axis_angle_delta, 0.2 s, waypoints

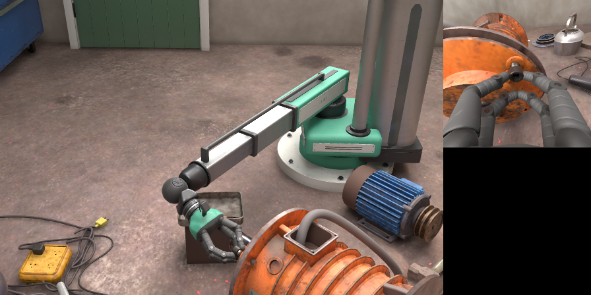R 385 893 264, -69 65 -32, 72 67 -19, 17, tips 18 -18 146, 18 15 146, -18 6 144, -18 -4 143. Camera 349 1907 1184, 6 -86 -51, -100 -6 -1

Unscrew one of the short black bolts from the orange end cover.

position: 0.5 0.6 0.1; rotation: 0.71 -0.63 0.32 23.6; gripper: 0.0; thumb: 0.0 2.4 -1.1; index: 0.0 -3.4 -2.0; middle: 0.0 -2.6 -1.6; ring: 0.0 2.5 -1.6
